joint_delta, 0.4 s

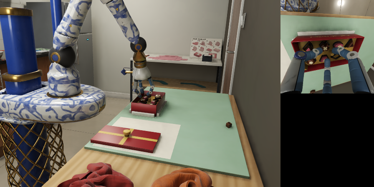R joints -2 19 25 131 9 23 -44, 377 201 94, 5 24 -97, 48 85 24, 30, tips 0 -23 147, 20 12 147, -20 12 146. Torso joints 507. Base. Camera 673 -863 424, -27 92 -29, 96 29 2

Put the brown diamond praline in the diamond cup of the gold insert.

R470539420369465580577501t500499500i500500500m500500500 B500500500
